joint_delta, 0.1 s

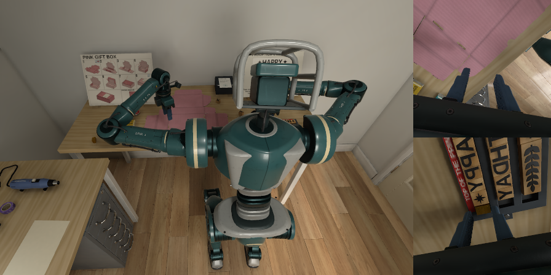R joints 105 48 -105 119 -84 81 -20, 393 -176 47, 1 1 -100, -100 3 -1, 32. L joints 91 82 -70 121 -79 108 -19, 340 361 142, 0 1 -100, -86 -50 0, 42. Torso joints 272. Base. Camera -450 190 801, 69 -2 -72, -3 -100 -1

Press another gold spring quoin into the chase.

R513509513439526528467510 B500500500
